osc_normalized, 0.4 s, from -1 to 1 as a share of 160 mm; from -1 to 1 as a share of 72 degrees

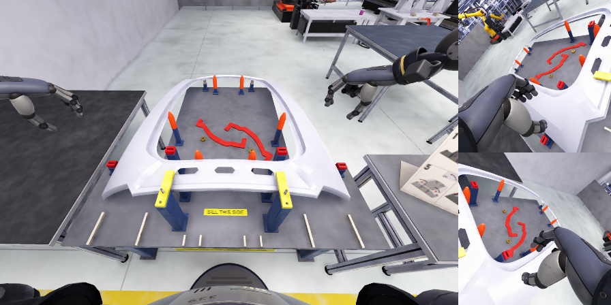R 533 -320 489, 7 5 -100, 82 57 9, 52, tips 15 13 125, 23 80 126, 6 80 125, -10 40 66, -21 39 59. L 479 440 490, 7 -5 -100, -82 57 -8, 52, tips 15 -13 124, 21 -80 126, 4 -81 125, -12 -81 122, -27 -83 109. Base. Head 0 50. Camera 125 0 774, 64 0 -77, 0 -100 0

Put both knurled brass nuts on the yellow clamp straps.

[0.000, 0.000, 0.000, 0.000, 0.000, 0.000, -0.10, 0.000, 0.000, 0.000, 0.000, 0.000, 0.000, 0.000, 0.000, 0.000, 0.000, 0.000, 0.000, 0.000, 0.000, 0.000, 0.000, 0.000, 0.000, 0.000, 0.000, 0.000, -0.09, 0.000, 0.000, 0.000, 0.000, 0.000, 0.000, 0.000, 0.000, 0.000, 0.000, 0.000, 0.000, 0.000, 0.000, 0.000, 0.726, -0.001, -0.002, 0.000, 0.000]
